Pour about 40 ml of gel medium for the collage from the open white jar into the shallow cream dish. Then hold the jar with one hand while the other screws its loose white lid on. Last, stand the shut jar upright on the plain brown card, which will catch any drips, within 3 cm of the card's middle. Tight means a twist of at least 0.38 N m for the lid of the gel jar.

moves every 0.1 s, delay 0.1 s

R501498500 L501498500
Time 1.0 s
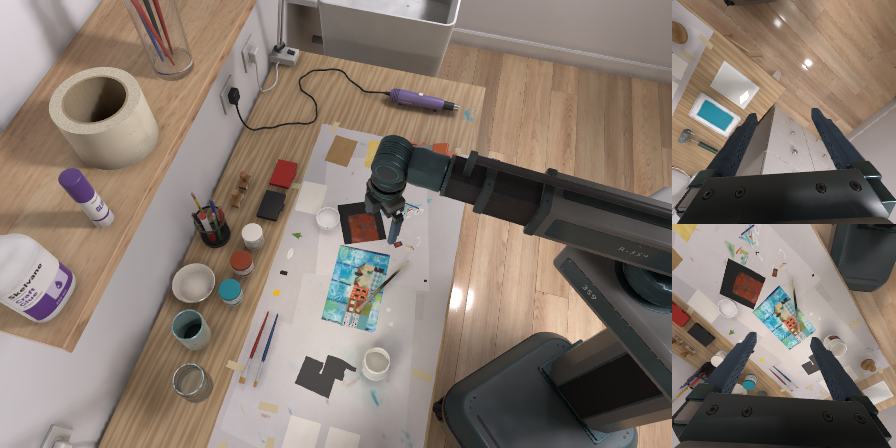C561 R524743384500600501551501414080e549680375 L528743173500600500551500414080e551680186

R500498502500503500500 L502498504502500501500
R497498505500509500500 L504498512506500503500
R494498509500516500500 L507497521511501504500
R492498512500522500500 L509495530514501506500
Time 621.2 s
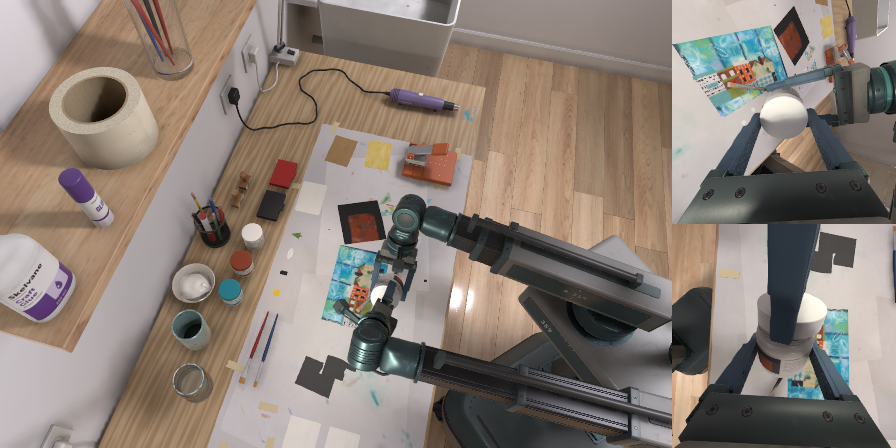C561 R532790361488590459405501530066e563733376 L529777355524569568539429559065e540733305

L503499499
L503500501499500501500
R500497498499500501500 L502501501
R500497497 L502501501498500501500
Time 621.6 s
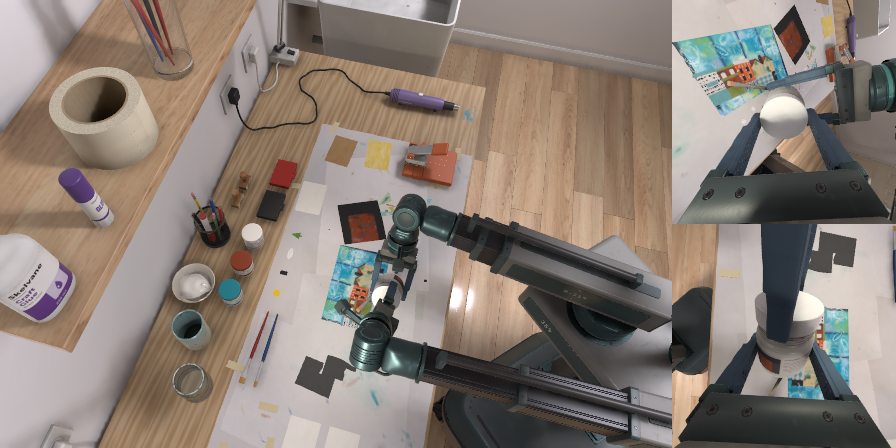C561 R532790361488590459405501530066e563733377 L530777355523570568539430559065e540733306

R501498500500500500500 L501498500500500500500
hold
hold
hold
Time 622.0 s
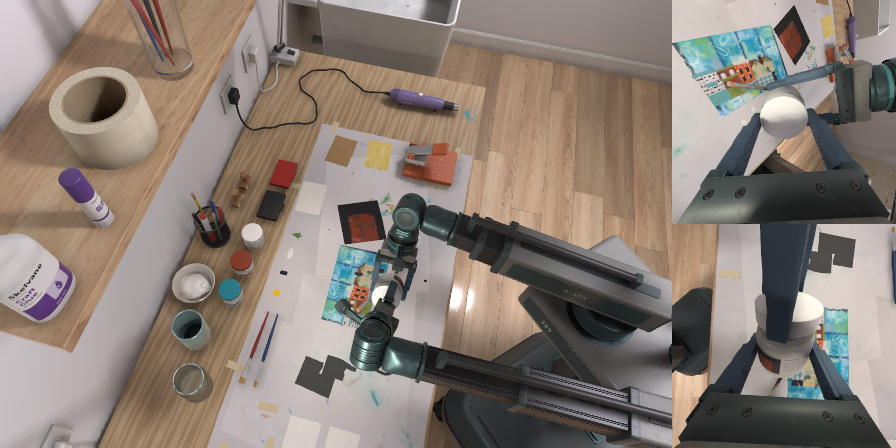C561 R532790361488590458405501530066e563733377 L530777355523570568539430559065e540733306

hold
hold
hold
R501499501501500500500
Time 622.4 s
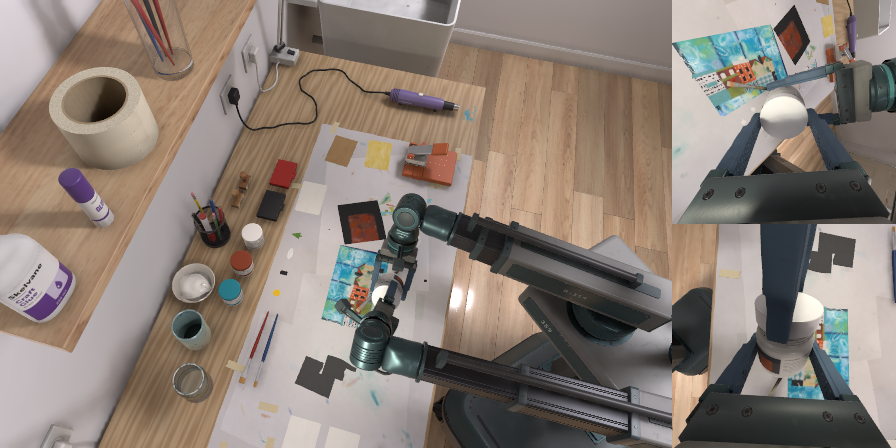C561 R532790361488590458405501530066e563733377 L530777355523570568539430559065e540733306

R501499502 L501498501
R501499503501500500500 L501498502
R502499502501500500500 L501498502
R502499501 L502499502
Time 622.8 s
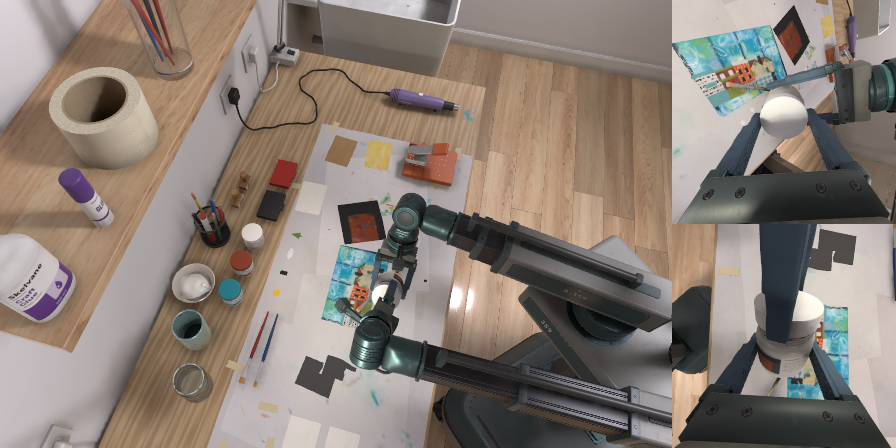C561 R532790362488591460405501530066e563733377 L530777356523570568539430559065e540733306

L502500502499500501500
R500498499 L502501502
R500497497499500500500 L501501501499500500500
R500497496 L501501501498500500500
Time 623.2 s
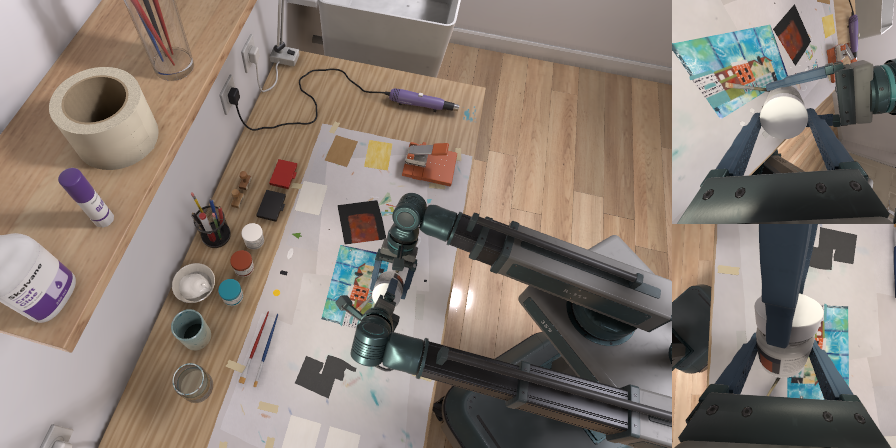C561 R532790362488591459405501530066e563733377 L530778357523571567540431560065e541733308

R500496496498500501500 L502501501
R500496496 L502501501498500501500
R500496497498500501500 L502501501
R501498500500500500500 L501498500500500500500
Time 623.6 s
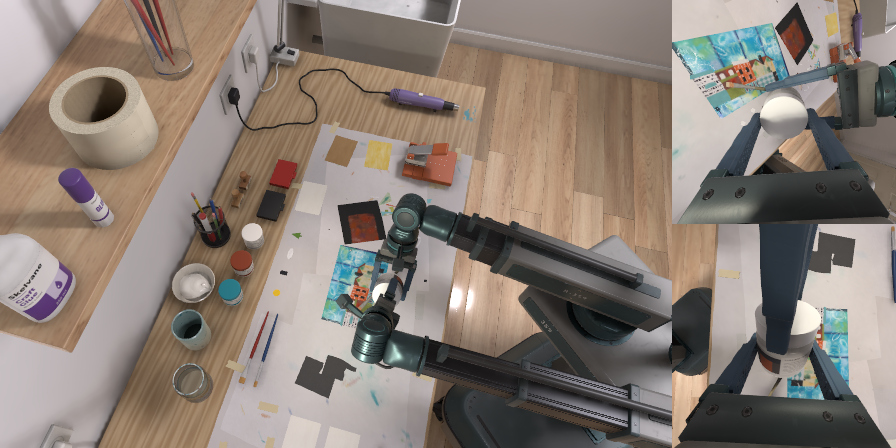C561 R532790361487590458405501530066e563733377 L530779357522572566540432561065e541733308

hold
hold
hold
hold
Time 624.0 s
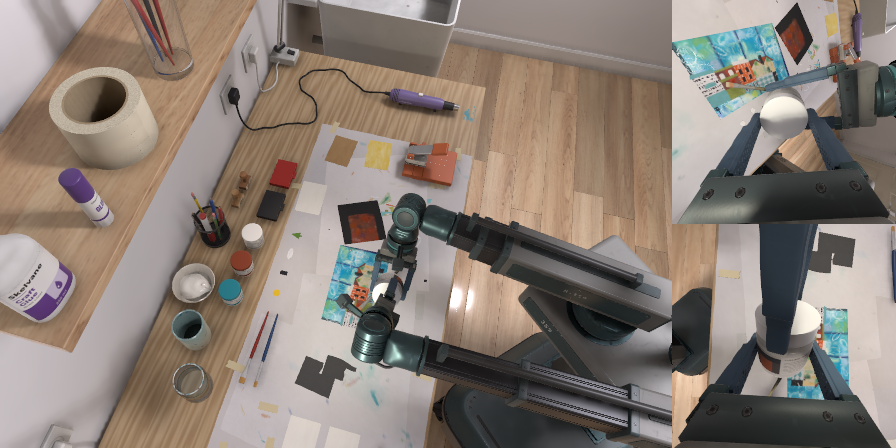C561 R532790361488590458405501530066e563733377 L530779357523572565540432561065e541733309

hold
R501497498499500501500 L501499499
L501500499499500501500
hold
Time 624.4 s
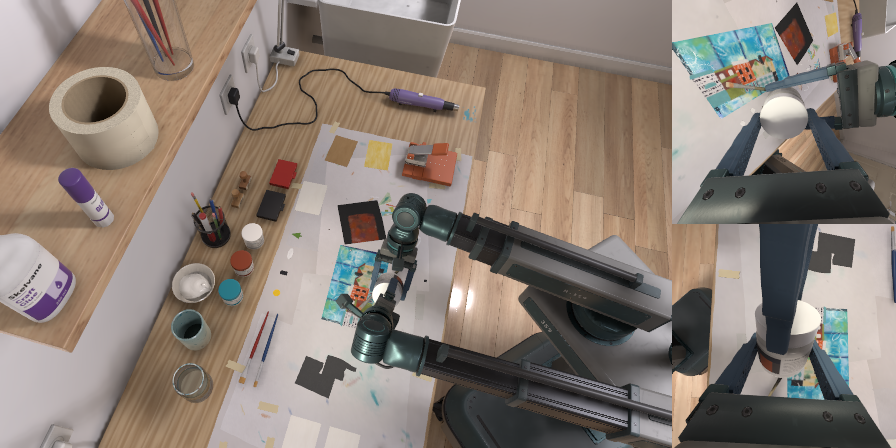C561 R532790361487590458405501530066e563733377 L530779357522572566540432561065e541733308

hold
R501497499 L501500501
hold
L501500501500502502500
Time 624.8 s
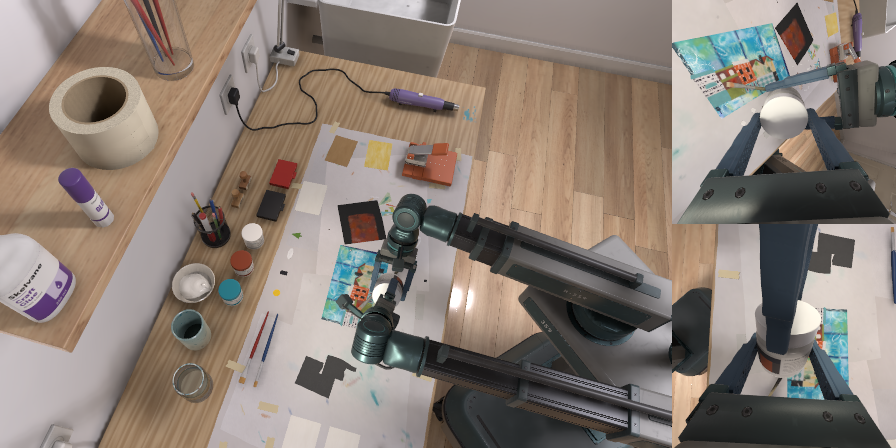C561 R532790361487590459405500530066e563733376 L530779357522572566540432561065e541733308

L501500501504514513500
L501500501508528526500
L501500501510536533500
L501499501511537534500
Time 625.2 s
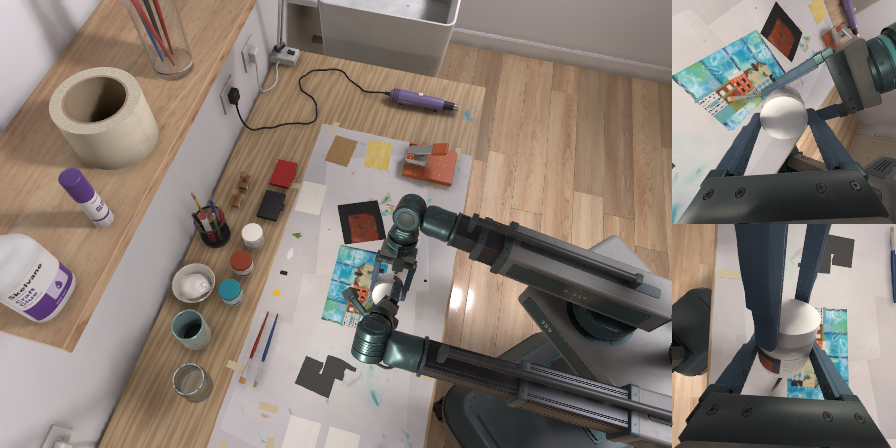C561 R531790361487590459405500531066e563733376 L530779357522572565574444537065e541733308

L501499501511537534500
L501499501511537534500
L501499501511538534500
L501498501511538534500
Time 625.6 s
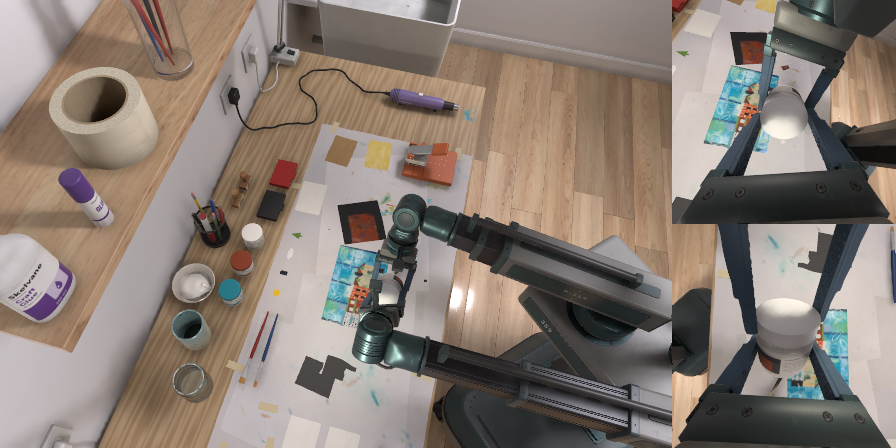C561 R531790361487590459405501531066e563733376 L530779357522572565598485484065e541733308

R501497499 L502498501512538534500
L502498501512538534500
L502498501512538533500
L502498501511538533500
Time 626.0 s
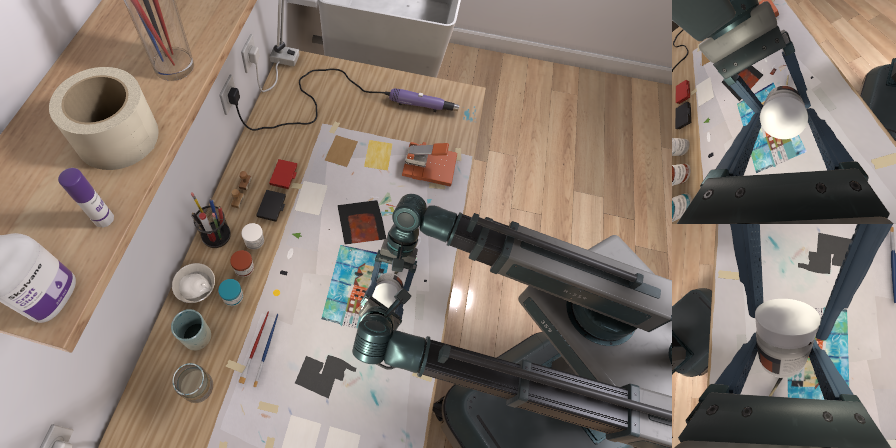C561 R532790361487590458405501531066e563733376 L530779357521572566571535439065e542733308

L502498500511538533500
L502498500512538533500
L502498500511538533500
L502498501511538533500
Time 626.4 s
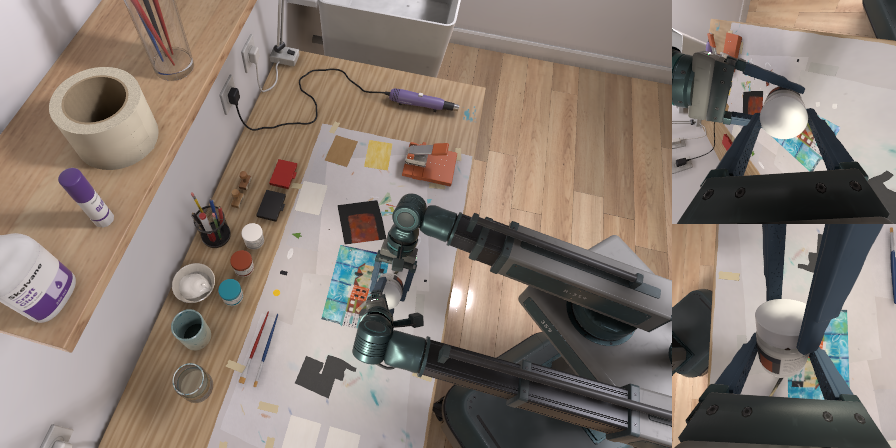C561 R532790361487590458405501531066e563733377 L530779357521572566509566425065e542733308

L502498500511538533500
L502498500511538533500
L502499500511538532500
L501499500511538532500
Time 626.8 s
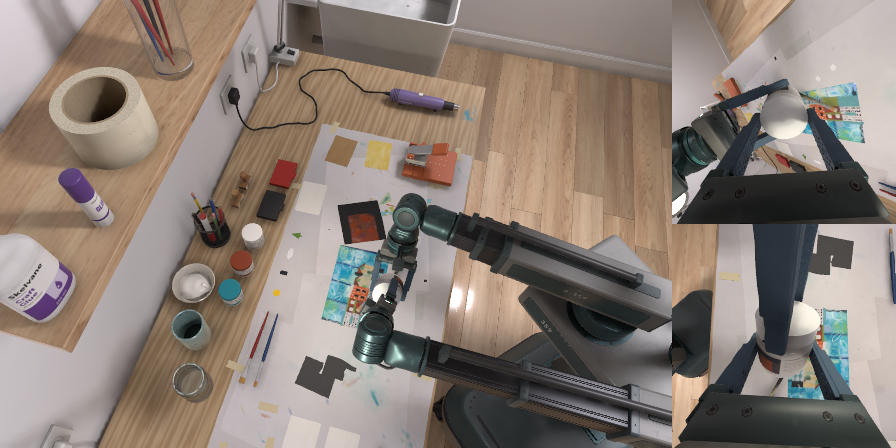C561 R532790361487590457405501531066e563733377 L530779357522572566442564450065e542733308

L501499500511538533500
L502499499511538533500
L502499499511537533500
R501498500501498501500 L501499499511537533500
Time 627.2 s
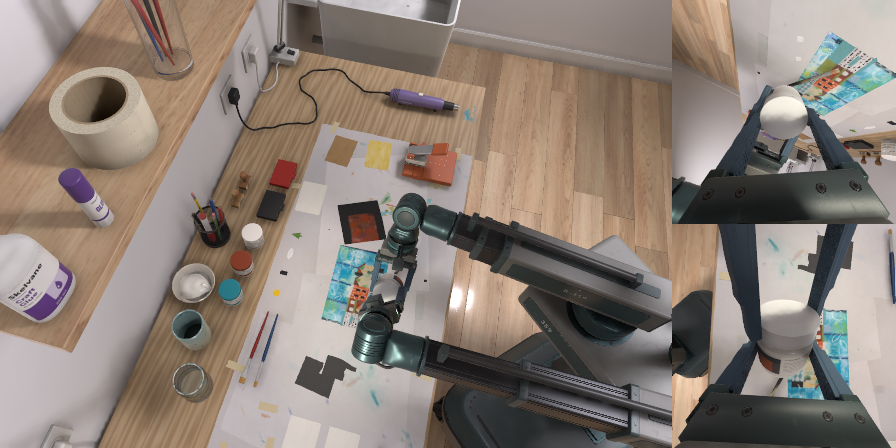C561 R532790361487589457405501531066e563733377 L530779357522572566404530500065e541733309

L501499499511538533500
L501500499510538533500
R501499500 L501500499510538532500
L501500499510538532500
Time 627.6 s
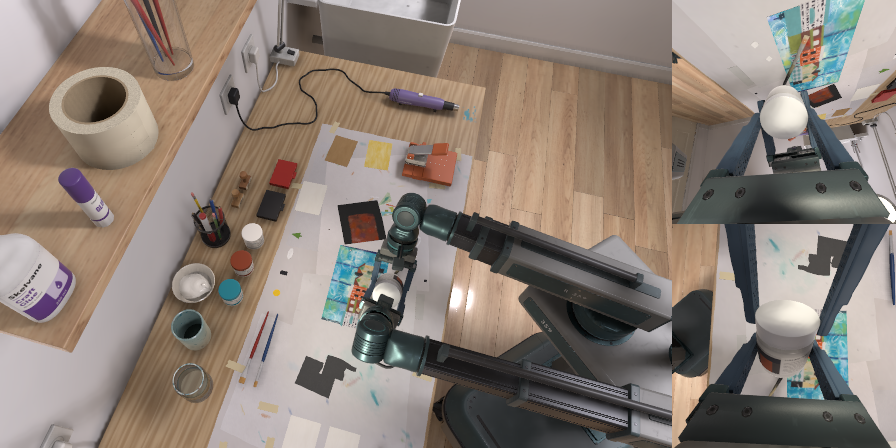C561 R531789361487589457405501530066e563733377 L530779357522572566416481550065e541733309

L501500499511538533500
L501500499511537533500
L501500499511537533500
L501500499510535531500
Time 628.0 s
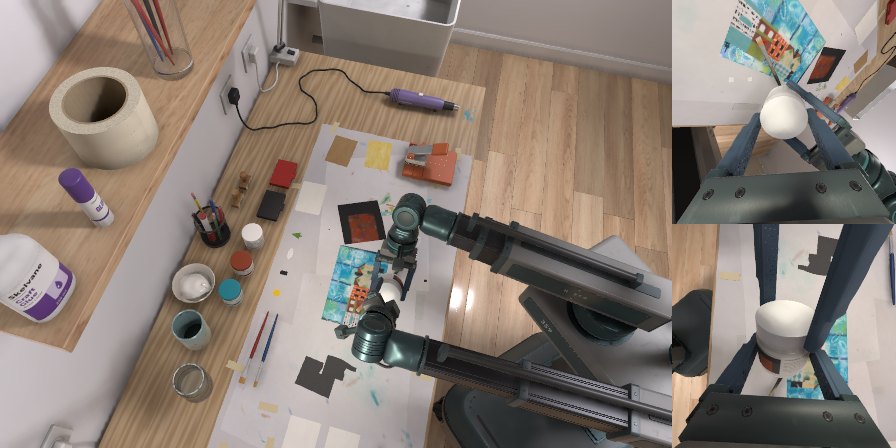C561 R531790361487590458405500530066e563733377 L530779357522572565469442575065e541733309

L501500499506523520500
hold
L501499499500502501500
hold
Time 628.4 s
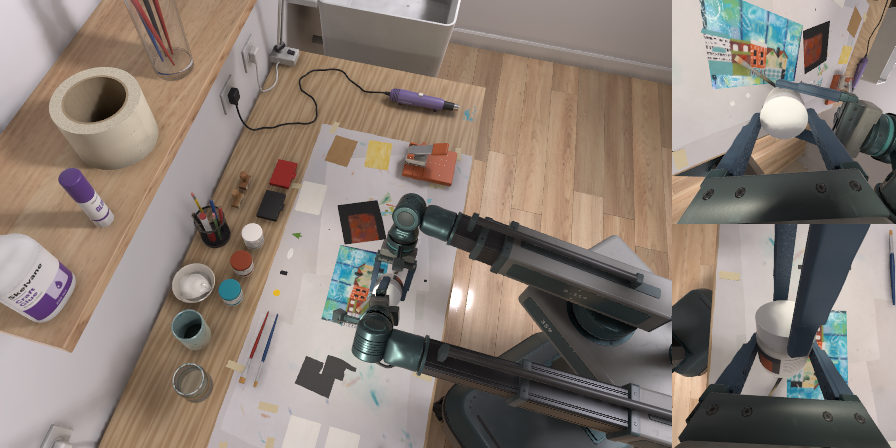C561 R531790361487590458405500530066e563733377 L530779357522573565496434575065e541733309

hold
L501499499500500500515
hold
hold
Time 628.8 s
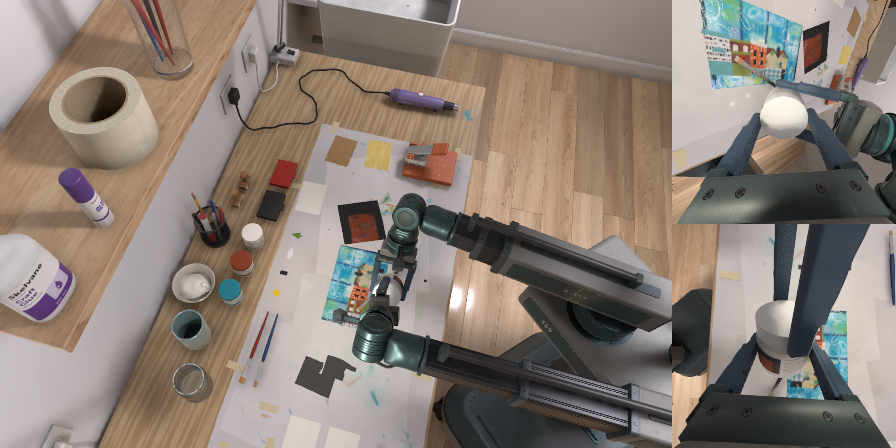C561 R531790361487590458405500530066e563733377 L530779357522573565496434575065e542733309

hold
hold
L501499500
hold
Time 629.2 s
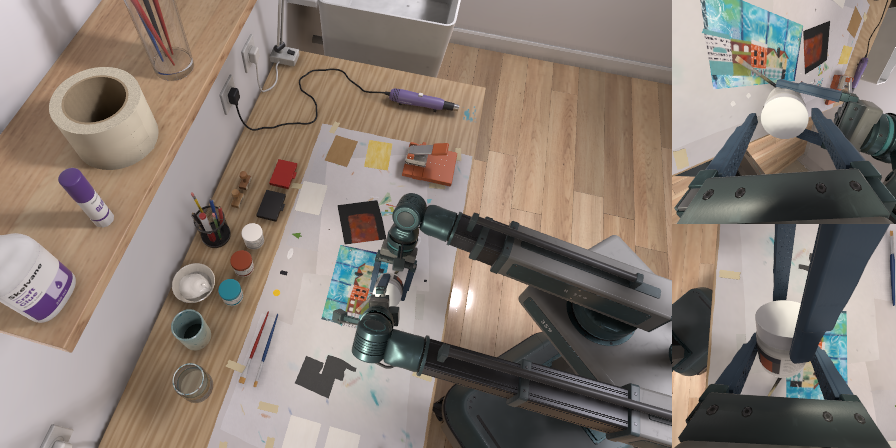C561 R531790361487590458404500529066e563733377 L530779357522573565496434575080e541733309

hold
hold
R501498499500501500500
hold
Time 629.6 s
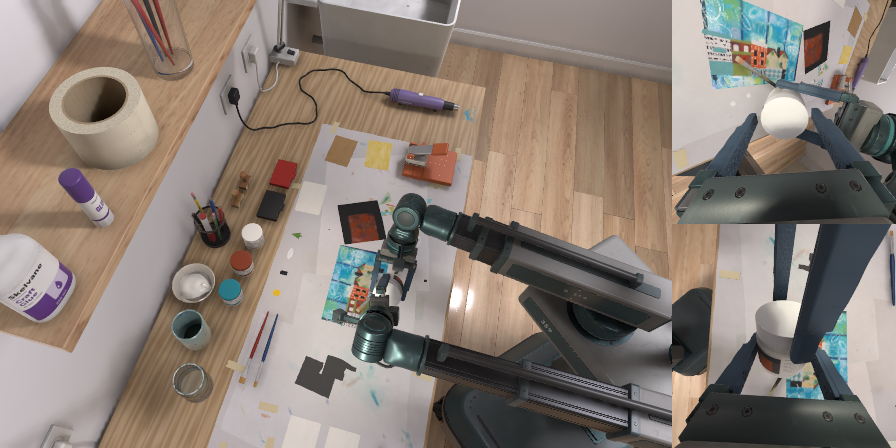C561 R531790361487590458405500530066e563733377 L530779357522573565496434575080e541733309

hold
hold
L501499500495485486500
L501499500490470472500
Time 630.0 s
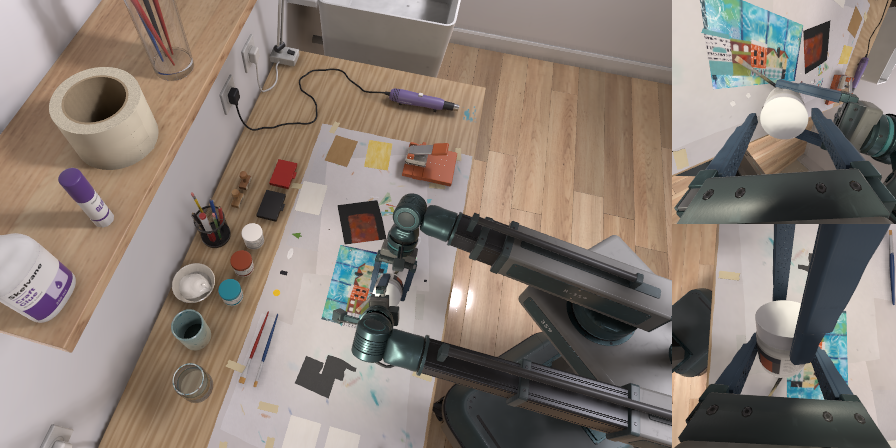C561 R531790361487590458405500530066e563733377 L530779357522573565486437576080e541733309

L501499499488462466500
L501498499488461466500
L502498499488461465500
L501498500488461465500
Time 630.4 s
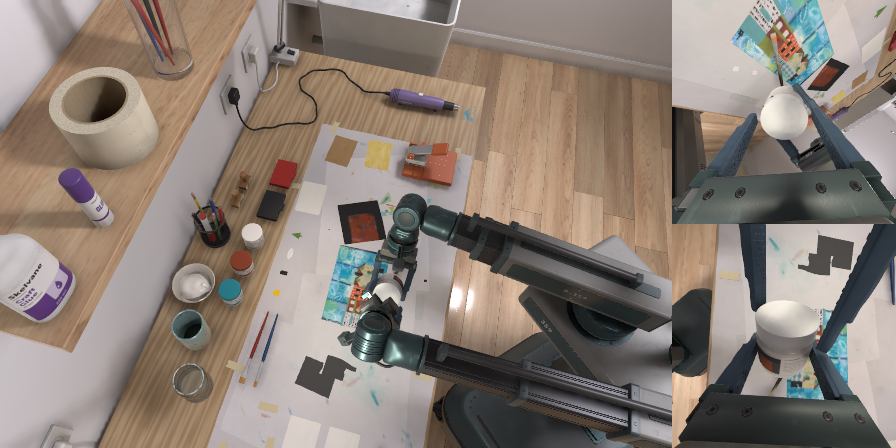C561 R531790361487590458405500530066e563733377 L530779357523573565423472558080e541733309

L501498500488461465500
L501498500488461466500
L501498499488462465500
L501498499488462465500
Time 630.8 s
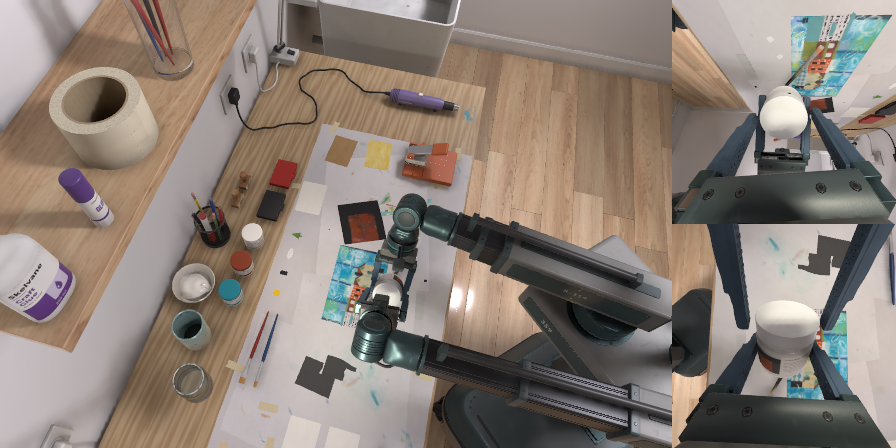C561 R531790361487590458405500530066e563733377 L530779357523572565403524508080e541733309

L501498500488461465500
L502498500488461466500
L501499500488461466500
L501499499489464467500
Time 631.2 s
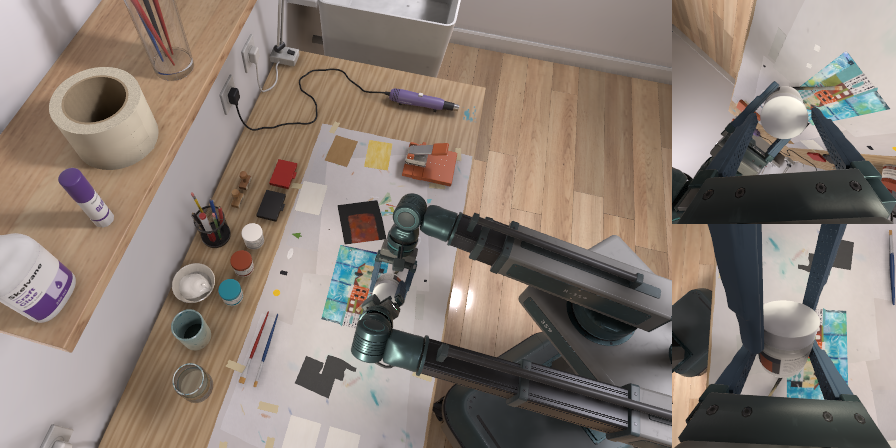C561 R531790361487590458405500530066e563733377 L530779357522572565437562453080e541733309

L501498500493477479500
L501498500497491492500
hold
L501499499500500500500
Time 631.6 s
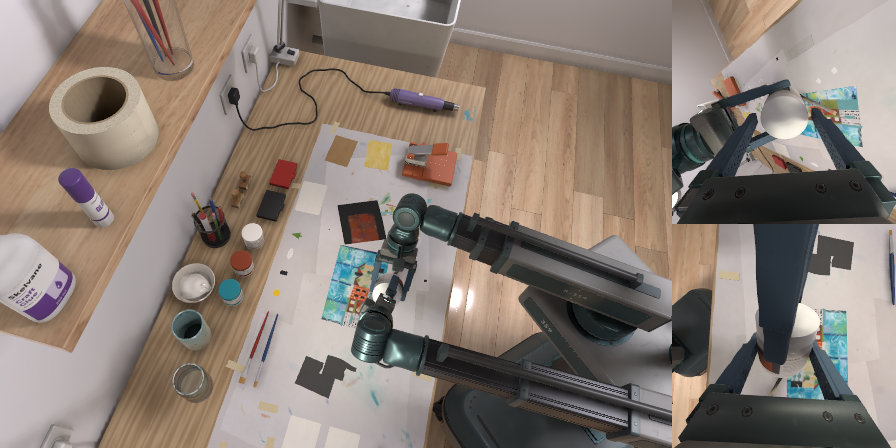C561 R531790361487590458405500530066e563733377 L530779358523572565461568438080e541733309

L501498499500500500460
L501498499500500500460
L501498500501500500460
hold
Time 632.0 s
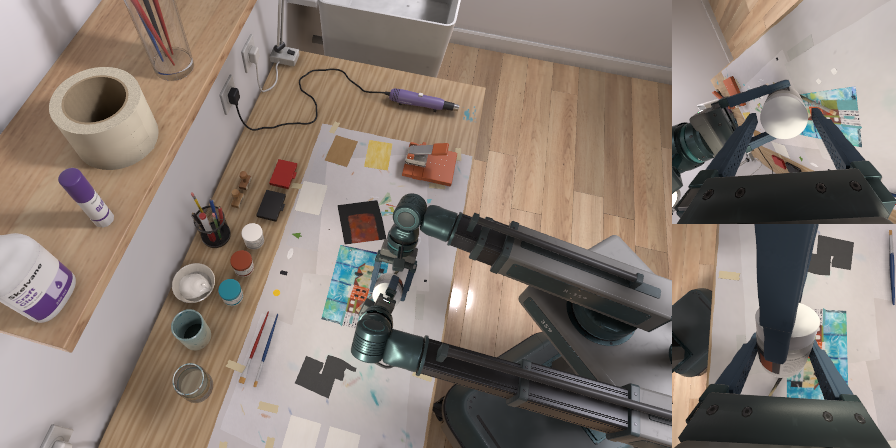C561 R531790361487590458405500530066e563733377 L530779357523572565461568438070e541733309

L501499500500500500460
L501499500500500500490
L501499499500500500490
R501498499500500500500 L501499499500500500490
